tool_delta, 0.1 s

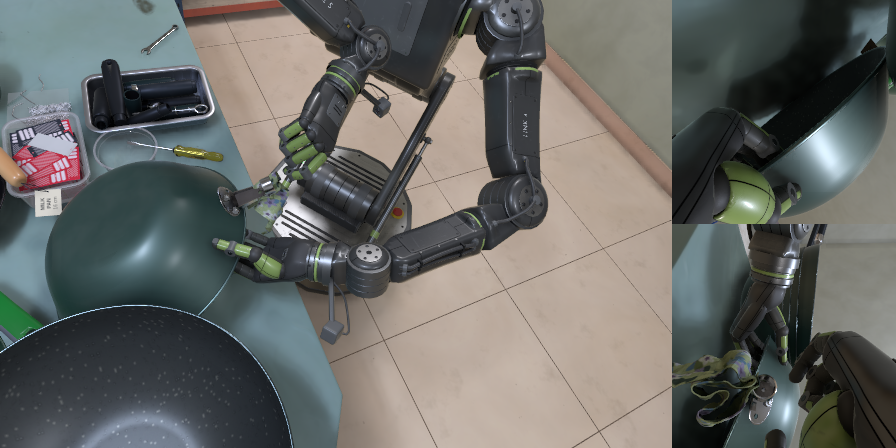R -3 553 466, -75 63 -21, 15 -15 -98, 29, tips 16 17 107, 16 77 107, 6 44 74, -10 40 66, -21 39 59. L -80 588 321, -90 -42 15, 40 -91 -14, 0, tips 16 -41 123, 22 -52 125, 7 -52 125, -12 -55 121, -27 -58 109. Camera 750, 13 83 54, 99 -16 0

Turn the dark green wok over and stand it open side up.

R507498502492493486499t500499500m500500500r500500500l500500500 L500500501500500499500t503464480i497521489m498511494r501505498l500505499
